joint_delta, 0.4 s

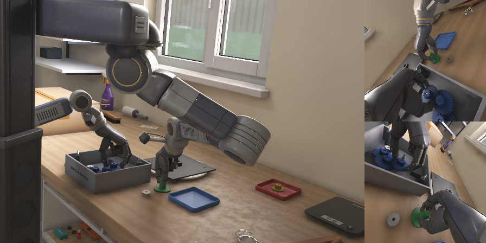R joints 79 63 -117 112 46 -44 11, 402 -191 34, -1 -4 -100, 80 59 -3, 15, tips 15 32 125, 24 60 126, 6 63 125, -10 40 64, -21 39 58. L joints 38 23 -79 109 28 -74 -7, 383 -22 64, 1 -1 -100, -56 83 -1, 37, tips 15 -21 124, 24 -73 125, 6 -73 125, -10 -40 66, -21 -39 60. Torso joints 552. Base. Camera -739 -602 523, 93 29 -23, 32 -94 9

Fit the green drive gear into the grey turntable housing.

R487526543541527456520486t501514496i499494498m500494497r500500496l501501496 L494505505504502495505499t500500501i500500500m500502499r500500500l500500500 B500500500
